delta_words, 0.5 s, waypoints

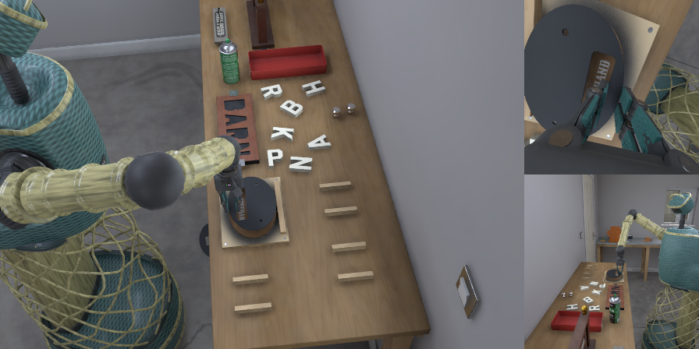R -152 1412 1074, 0 100 -2, -99 0 -11, 22. Camera 1470, -3 77 64, 100 4 0

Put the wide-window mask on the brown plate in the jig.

R right 1 down 3 near 1 tipaway 0 close 11
